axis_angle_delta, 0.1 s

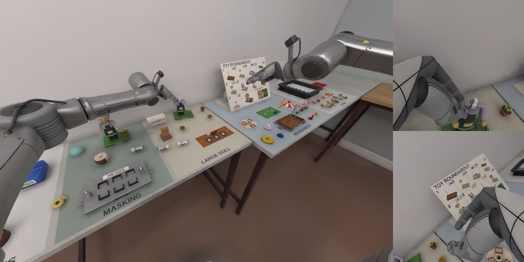R 689 -316 273, 47 67 -58, 82 -58 0, 12, tips 15 31 134, 16 71 135, 7 47 80, -11 44 71. L 872 18 122, 13 -71 -70, -97 -24 6, 0, tips 17 -39 134, 17 -61 136, 7 -47 72, -11 -45 63. Base. Camera 141 -13 464, 77 -10 -63, -13 -99 0

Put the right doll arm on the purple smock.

right position: 0.0 0.0 0.0; gripper: 1.2; thumb: 0.0 0.0 0.0; index: 0.0 0.0 0.0; middle: 0.0 0.0 0.0; ring: 0.0 0.0 0.0
left position: 0.0 -0.1 -0.2; gripper: 0.0; thumb: 0.1 -0.6 -0.2; index: 0.1 0.6 -0.2; middle: 0.0 0.0 0.0; ring: 0.0 0.1 0.1
base: 0.0 0.0 0.0
